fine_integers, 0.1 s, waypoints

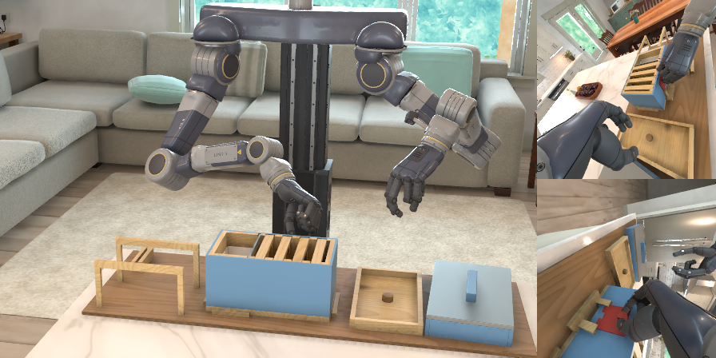R 441 72 112, 69 -3 -72, -1 100 -6, 2, tips 16 35 124, 16 59 125, 6 45 63, -10 43 56, -22 42 51. L 449 297 214, 0 0 -100, -71 70 0, 32, tips 15 -23 124, 24 -70 125, 7 -71 125, -10 -40 66, -22 -39 60. Base. Camera 2057 288 792, -94 -17 -31, -18 98 1
44108,7200,11209,-388,23766,-625,205,1581,3484,12445,1615,5867,12524,621,4512,6285,-994,4306,5585,-2191,4216,5100,44925,29745,21404,12103,-28959,18,3233,1513,-2324,12422,2382,-7041,12516,676,-7073,12492,-1019,-3976,6588,-2156,-3894,5997,0,0,0

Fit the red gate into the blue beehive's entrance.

44086,6845,9958,-312,23770,-422,0,1611,4584,12033,1777,4744,12129,616,4516,6282,-1004,4330,5563,-2156,4220,5113,44916,29683,21432,12320,-28880,-24,3316,1522,-2241,12401,2380,-7063,12490,679,-7080,12488,-1003,-3981,6668,-2129,-3893,6015,-7,-20,1
